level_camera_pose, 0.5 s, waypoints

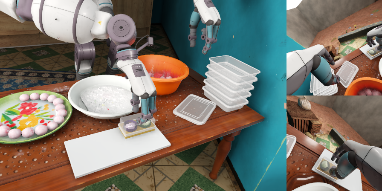R 26 421 568, -2 100 4, 47 5 -88, 30, tips 21 35 153, 34 85 155, 9 84 155. L 228 258 778, -1 100 1, -49 -1 87, 28, tips 21 -25 153, 22 -91 155, 9 -54 93. Camera 504, 5 53 85, 100 -9 0
R506605392498600504547505412030t500500500i500500500m500500500 L557564445499600501451499587028t500500500i500500500m500500500

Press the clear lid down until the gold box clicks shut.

R494584397497600504547505412067t500478500i500517499m500519499 Li500501500
